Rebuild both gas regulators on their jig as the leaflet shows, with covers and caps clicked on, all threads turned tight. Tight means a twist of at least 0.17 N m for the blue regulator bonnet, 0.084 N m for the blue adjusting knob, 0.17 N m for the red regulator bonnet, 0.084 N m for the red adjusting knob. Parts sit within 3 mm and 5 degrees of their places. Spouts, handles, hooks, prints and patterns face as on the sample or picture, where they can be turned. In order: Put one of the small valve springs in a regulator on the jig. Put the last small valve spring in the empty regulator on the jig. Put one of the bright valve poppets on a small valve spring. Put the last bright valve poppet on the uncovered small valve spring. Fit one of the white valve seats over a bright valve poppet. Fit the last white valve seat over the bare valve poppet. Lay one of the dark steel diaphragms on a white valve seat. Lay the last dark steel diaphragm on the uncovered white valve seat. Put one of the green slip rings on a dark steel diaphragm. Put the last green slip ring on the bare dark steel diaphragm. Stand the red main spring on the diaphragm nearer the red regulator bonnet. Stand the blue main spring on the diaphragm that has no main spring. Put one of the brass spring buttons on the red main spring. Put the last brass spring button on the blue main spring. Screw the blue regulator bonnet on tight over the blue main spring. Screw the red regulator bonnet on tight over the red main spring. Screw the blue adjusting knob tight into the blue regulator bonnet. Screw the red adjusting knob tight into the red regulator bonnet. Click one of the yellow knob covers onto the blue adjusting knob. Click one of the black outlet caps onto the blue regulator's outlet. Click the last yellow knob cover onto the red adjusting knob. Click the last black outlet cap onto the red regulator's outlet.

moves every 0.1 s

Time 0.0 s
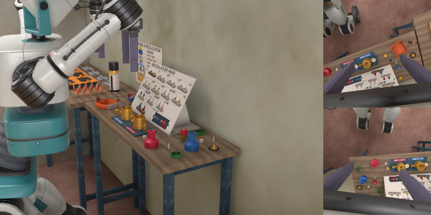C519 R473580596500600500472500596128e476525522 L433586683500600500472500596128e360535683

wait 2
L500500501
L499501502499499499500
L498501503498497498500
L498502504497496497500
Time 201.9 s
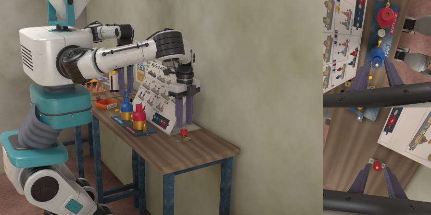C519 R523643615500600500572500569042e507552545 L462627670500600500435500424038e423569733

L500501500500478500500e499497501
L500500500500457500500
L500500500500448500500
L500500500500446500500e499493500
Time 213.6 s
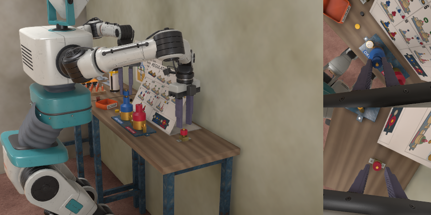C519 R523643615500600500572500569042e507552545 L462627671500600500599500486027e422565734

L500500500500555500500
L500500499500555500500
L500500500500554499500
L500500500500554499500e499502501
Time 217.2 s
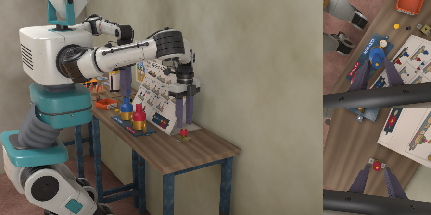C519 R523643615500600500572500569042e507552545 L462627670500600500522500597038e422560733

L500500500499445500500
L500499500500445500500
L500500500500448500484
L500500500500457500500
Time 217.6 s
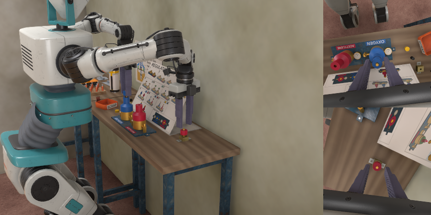C519 R523643615500600500572500569042e507552545 L462627670500600500444500583038e421557733

L500500500500469500500
L500500500500483500500
L500500499500498500500e499495500
L500500499500520500500
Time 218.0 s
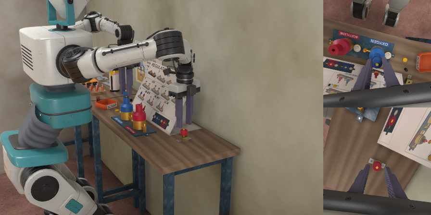C519 R523643615500600500572500569042e507552545 L462627671500600500422499563027e421556733

L500500499500540500492
L500500500499548500500
L500500500500550500500
L500500500500550500504
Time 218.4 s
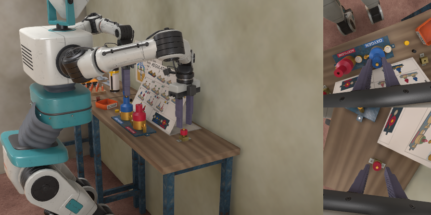C519 R523643615500600500572500569042e507552545 L462627670500600500480499598027e421559733

L500500500500549500500e500504501
L500500500500549500500
L500500500500549500500
L500500500500549500500
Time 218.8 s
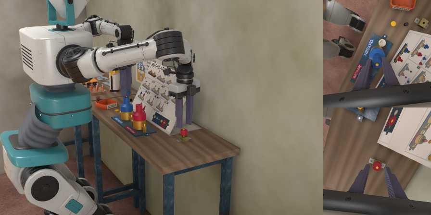C519 R523643615500600500572500569042e507552545 L462627670500600500552500585027e422561734

R500501500 L500500500500550500500e500504501
R500507500 L500500500500550500500
R500513500 L500500500500549500500
R500516500 L500500500500549500500
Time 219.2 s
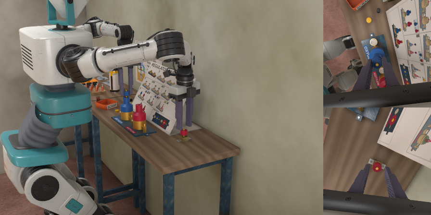C519 R523646615500600500572500569042e507553546 L462628670500600500596500526027e422564734

R500515500 L500500500500550500500e500501500
R500510500 L500500500500550500500
R500505500500500500480 L500500500500549500500
R500502501 L501500500500549500500
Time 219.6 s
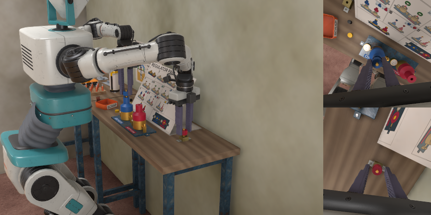C519 R523650615500600500572500569042e508555547 L462628670500600500588500453027e422565734

L501500500500550500500
R500500500 L500500499500551499500e500502500
L500500500500550499500
L501500500500541499500
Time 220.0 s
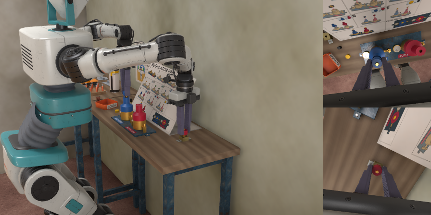C519 R523651615500600500572500569027e508555547 L462627671500600500534500406028e422567734

L501501500500530500500
R500500500500500500493 L500501500500517500500
R500500500500500500504
hold
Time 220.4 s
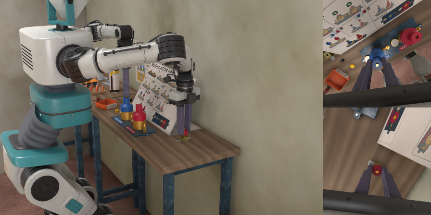C519 R523651615500600500572500569027e508555547 L462627670500600500508500400027e422568734

hold
hold
hold
hold
L499501500500501500511
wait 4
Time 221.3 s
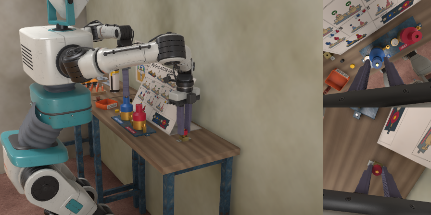C519 R523651615500600500572500569027e508555547 L462628670500600500507500400038e422568734

L500500500500501500500
R500494500 L500493500
R499483500500499500500 L500481500
R494474503500489500500 L499474505500497501500
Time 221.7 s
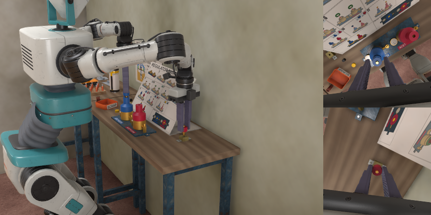C519 R523646615500600500570500571027e508554546 L462622671500600500507500400038e422566734

R486471508500472500500 L497474516500491502500
R479474513500460500500e498488505 L494481531499480505495e479490513
R475479515500455500500e499489510 L490492543497467508500e469496519
R473483517500453500500e501492512 L489499551495458510500e461503521
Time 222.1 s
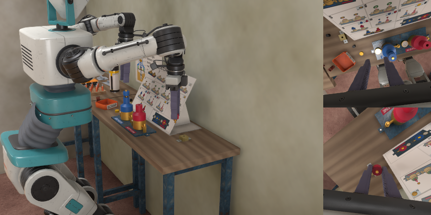C519 R513635621500600500516500599027e507549548 L459616686492600495544499410038e413562739

R473486517500452500500e502495514 L490502552494455510500
R472487517500452500500e501493515 L491504551493454509500
R472487516500452500500 L494505550492455507500
R472486517500452500500 L499509549491455505500
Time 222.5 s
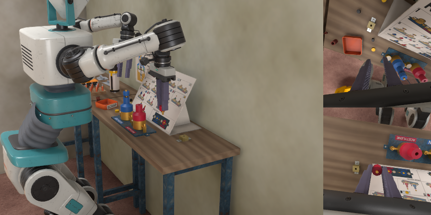C519 R501629628501600501445500584027e507546554 L456618708490596475592499461033e395566747

R472486517499453501500 L506514548490455503500
R472487517499453501500e501494521 L515521543489455501500
R472487517500452500500e500494521 L524527536489456499500
R472487517500453500500e500496522 L533532527490456498500
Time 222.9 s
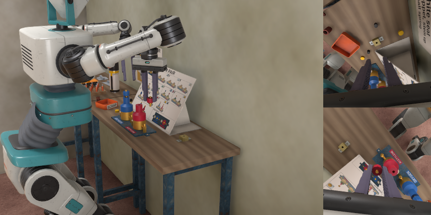C519 R488623636501600500403501526027e508544563 L464628726513590458596500529033e381573750

R471489517500454501500e499497524 L540536518491456496500
R475495515500463501500 L543539512492457494500
R481503511500479500500 L543539510493459492500e490514499
R489506507501492500500 L537533507495469493500e498510499
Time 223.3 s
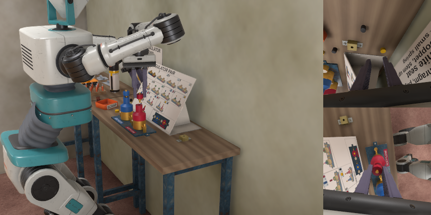C519 R478622642500600500402500480027e507543573 L481645732545583465560501580033e377579749

R496504503501498500500 L526526504498484495500
L516517501500494498500
R500500500 L507507499501498499500
L502501499
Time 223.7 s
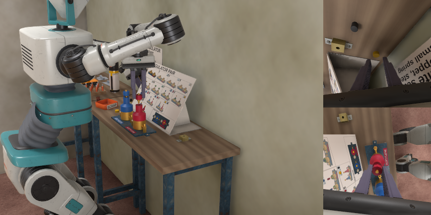C519 R478623642500600500402500479027e507544574 L487651733550581470551500586033e380582749

hold
hold
hold
R501502500500502500500
R501504500500504500500
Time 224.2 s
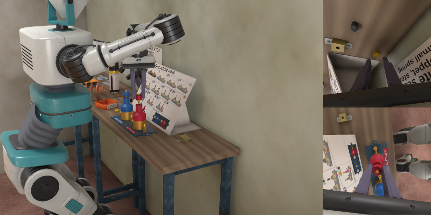C519 R478623642500600500402500481027e507544574 L487651733550581470551500586033e380582749

R501506500
R500507500
R500506500
R500504500
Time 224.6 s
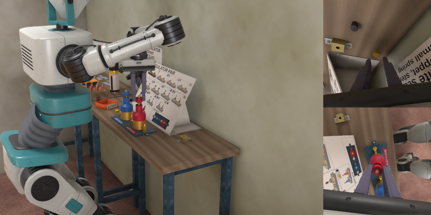C519 R478626642500600500401500483027e508545574 L487650733550581470552500586033e380582749

R501502500
hold
hold
R501502500500523500500
R501502500500547500500e496491501
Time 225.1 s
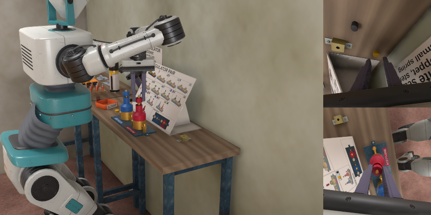C519 R478626642500600500400500497027e508545574 L487650733550581470552500586033e380582749

R501502500500554500500
R501502500500555500500e495489501
R501502500500555500500
R501502500500555500500e495488501
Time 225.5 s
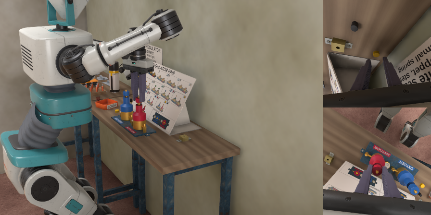C519 R478626642500600500430500571027e506540575 L487650733550581470552500586033e380582749

R501502500500555500500
R501502500500555500500e494487501
R501502500500556500500 L500501500
R501502500500556500500e492486501
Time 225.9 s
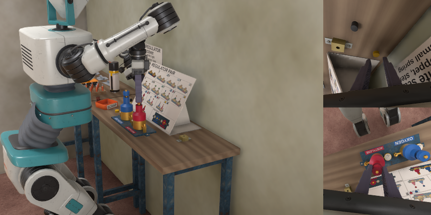C519 R478626642500600500506500600027e503535576 L487650733550581470552500586033e380582749

R501502500501555500500
R501502500500555500500
R501502500500555500500e489484503
R501502500500555500500
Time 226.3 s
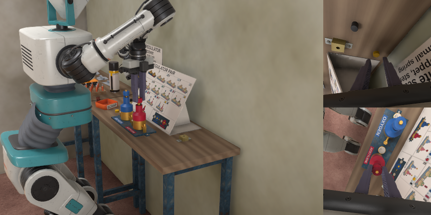C519 R478626642500600500578500563027e499528577 L487651733550581470552500586033e380582749

R501502500500555500500
R501502500500555499500e485482506
R501502500500555499500
R501502500500555500500
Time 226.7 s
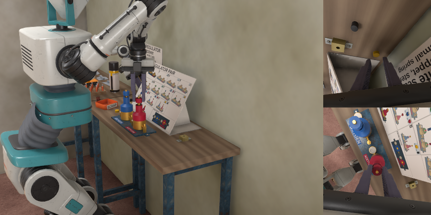C519 R478626642500600500600500495027e493521579 L487650733550581470552500586033e380582749

R501502500500555500500e481481509
R501502500500556499500
R501502500500556499500
R501502500500555500500e485490507
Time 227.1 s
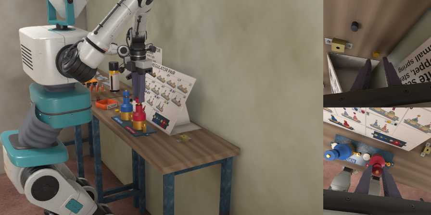C519 R478626642500600500555500416027e484513582 L487651733550581470552500586033e380582749

R501502500500555500500e495497503
R501502500500555500500e499500502
R501502500500555500500e499500502
R501502500500553500500e499500502
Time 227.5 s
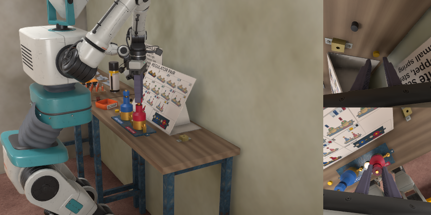C519 R478626642500600500475500403027e482512583 L487651733550581470552500586033e380582749

R501502500500543500500e500500502
R501502500500531500500
R501502500500517500500
R501502500500506500500
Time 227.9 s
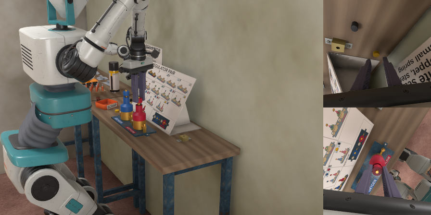C519 R478626642500600500433500426027e481511584 L487650733550581470552500586033e380582749

hold
hold
R501502500500502500511
R501502500500503500500
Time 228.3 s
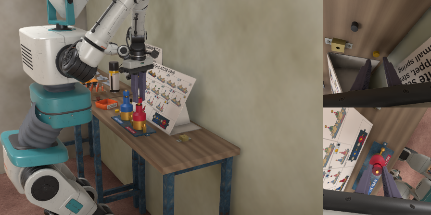C519 R478626642500600500431500427027e481511584 L487651733550581470552500586033e380582749

hold
R500501500500498500500
R500500500500479500500
R500500500500459500500
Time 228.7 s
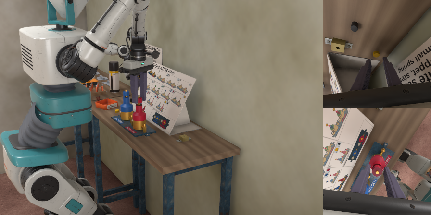C519 R478627642500600500441500420038e482512584 L487651733550581470552500586033e380582749

R500500500500451500500
R500500500500449500500
R500500500500449500500
R500500500500449500500
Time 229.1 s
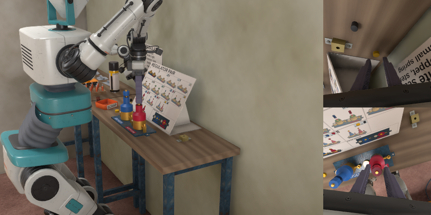C519 R478627642500600500513500401038e491519580 L487651733550581470552500586033e380582749

R500500500500449500500
R500500500500449500500
R500500500500450500500
R500500500500450500500e509513496
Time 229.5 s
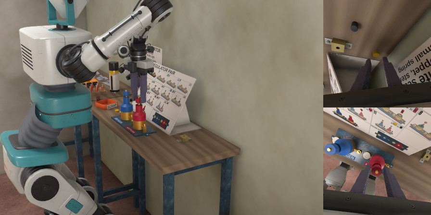C519 R478626642500600500579500439038e498527577 L487651733550581470552500586033e380582749

R500501500500449500500
R500500500500449500500
R500500500500449500500
R500500500500449500500e507511497
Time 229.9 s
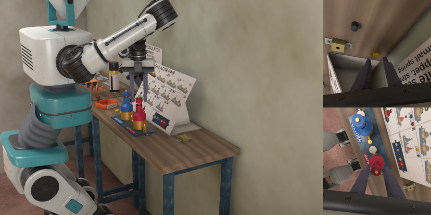C519 R478627642500600500599500512038e502534576 L487651733550581470552500586033e380582749

R500500500500449500500
R500500500500449500500
R500501499500449500500e506511498
R500501499500449500500
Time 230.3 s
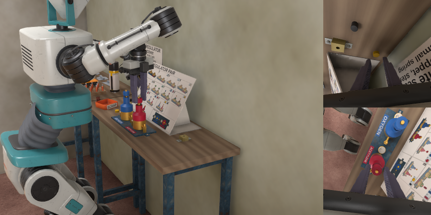C519 R478627642500600500562500579038e505539575 L487651733550581470552500586033e380582749

R500500500500449500500
R500500500500449500500e505511499
R500500501500449500500
R500500500499449500500
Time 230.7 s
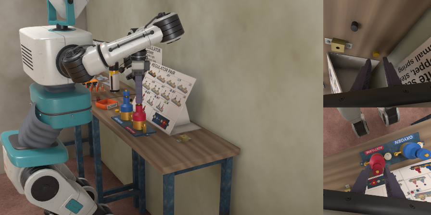C519 R478627642500600500488500599038e507544574 L487651733550581470552500586033e380582749

R500500500499449500500e503508501
R500500500500449500500
R500500500500449500500
R500500500500450500484e502507501
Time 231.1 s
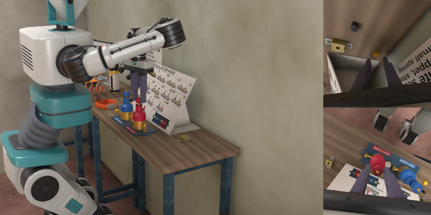C519 R478627642500600500422500562038e509548574 L487651733550581470552500586033e380582749

R500500500500459500500
R500500500500471500500
R500501500500485500500
R501500500500498499500
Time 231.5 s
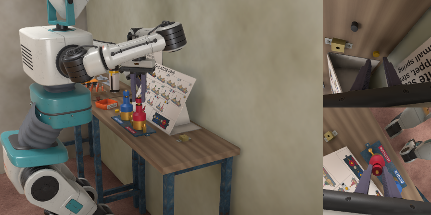C519 R478627642500600500402500521027e509550575 L487651733550581470552500586033e380582749

R501500500500522500500
R501500500500544500493e497491500
R501500500500554499500
R501500500500555500504
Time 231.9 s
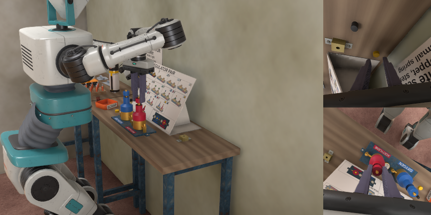C519 R478627642500600500427500568027e509547575 L487651733550581470552500586033e380582749

R501500500500555500500e496488500
R501500500500555499500
R501500499500555500500
R501500499500555500500e494488502
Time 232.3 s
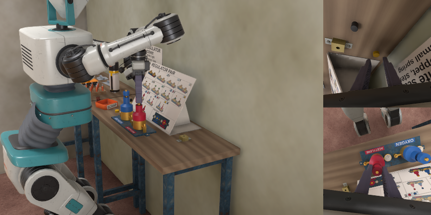C519 R478627642500600500501500600027e507543574 L487651733550581470552500586033e380582749

R501500499499555500500
R501500499499555500500
R501500499499555500500e493486502
R501500499499555500500
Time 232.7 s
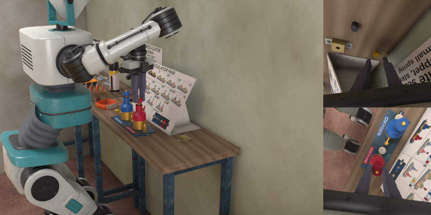C519 R478627642500600501575500566027e504538575 L487651733550581470552500586033e380582749

R501500499499554500500
R501500499499554500500e492485503
R501500499499555500500
R501501499499555500500
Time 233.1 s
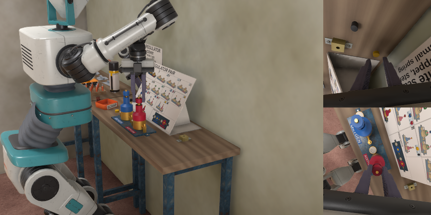C519 R478627642500600500599500489027e501531576 L487650733550581470552500586033e380582749

R501500499500555500500e489485504
R501500499500554500500
R501501499500554500500e486483505
R501501499500555500500
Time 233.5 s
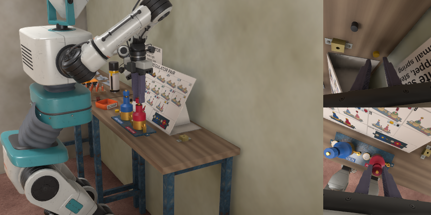C519 R478627642500600500559500419027e496525578 L487651733550581470552500586033e380582749

R501500499500555500500
R501501499500554500500
R501501499500554500500e481482508
R501500499500555500500
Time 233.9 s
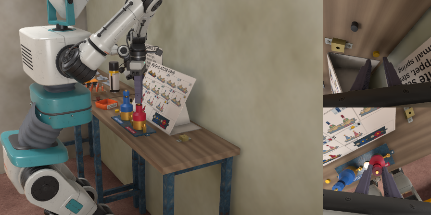C519 R478627642500600500480500402027e489517581 L487651733550581470552500586033e380582749

R501501499500555500500
R501500500500553500500
R501500500500543499500
R501500500499531499500
